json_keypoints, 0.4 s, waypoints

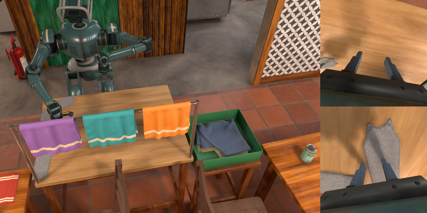R 631 -189 819, 7 3 -100, 86 50 8, 42. L 411 116 969, 14 -2 -99, 1 100 -1, 59. Base. Camera 1953 112 2242, -70 17 -69, 22 98 1
{"right": {"points": [622.0, -193.2, 938.2, 603.8, -204.9, 816.2, 657.4, -174.1, 821.0]}, "left": {"points": [394.0, 118.1, 1087.8, 411.3, 155.7, 968.4, 410.3, 76.5, 969.6]}, "base": [0.0, 0.0, 0.000]}

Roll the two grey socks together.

{"right": {"points": [622.6, -192.6, 931.9, 604.5, -204.3, 809.9, 658.1, -173.5, 814.7]}, "base": [0.0, 0.1, 0.000]}
